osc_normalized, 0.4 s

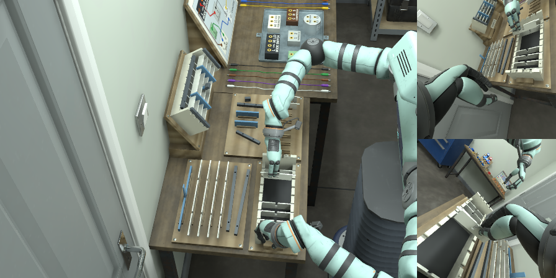R 486 59 115, 6 19 -98, -1 98 19, 0, tips 13 36 104, 18 44 106, 4 45 105. L 478 348 189, 0 0 -100, -77 64 0, 18, tips 13 -24 105, 18 -54 105, 4 -55 105. Base. Camera 462 1104 1523, 13 -63 -76, -99 -14 -6

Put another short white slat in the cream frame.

[0.005, 0.142, -0.266, -0.001, -0.011, 0.002, 0.99, 0.000, 0.000, 0.000, 0.000, 0.000, 0.000, 0.000, 0.000, 0.000, 0.000, 0.000, 0.000, 0.000, 0.000, 0.000, 0.55, 0.000, 0.000, 0.000, 0.000, 0.000, 0.000, 0.000, 0.000, 0.000, 0.000, 0.000, 0.000]
